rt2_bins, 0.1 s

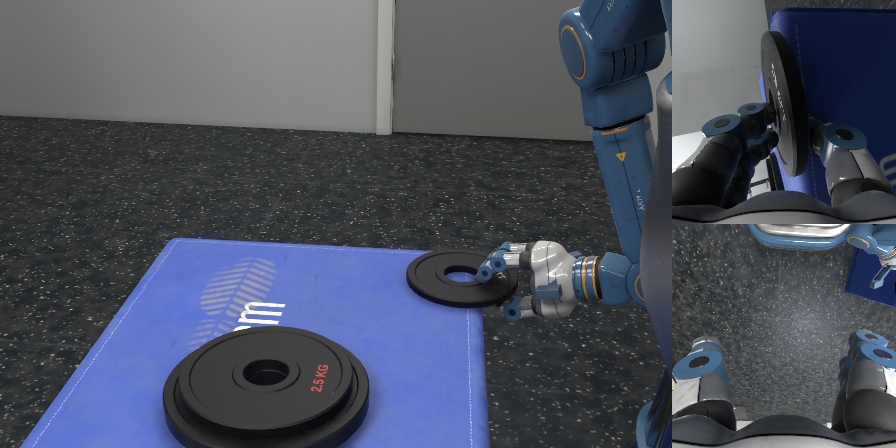R 447 -55 699, 0 0 -100, 0 100 0, 115, tips 0 -72 116, 15 70 117, -15 70 117. L 349 307 411, 30 91 -28, -9 -26 -96, 14, tips 0 20 116, 15 -16 118, -15 -17 118. Camera -691 357 973, 89 15 -42, 17 -99 -1

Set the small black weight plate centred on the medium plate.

0 128 128 128 128 128 128 0 128 128 128 128 128 128 128 128 128 128 128 129 128 128 128 255 128 128 128 128 130 130 128 130 130
